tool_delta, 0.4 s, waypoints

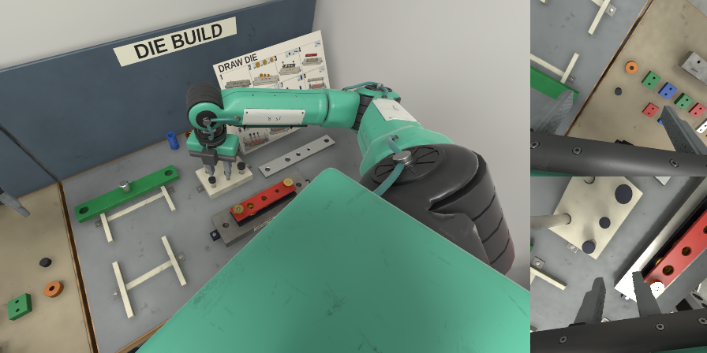R -117 536 421, 0 100 0, 98 0 -19, 34. L -494 433 195, 0 100 0, -57 0 -82, 110. Base. Head -47 53. Camera 686, 0 80 60, 100 0 0

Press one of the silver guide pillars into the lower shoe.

R583419470500500500500 L500500500 B500500500 E501500
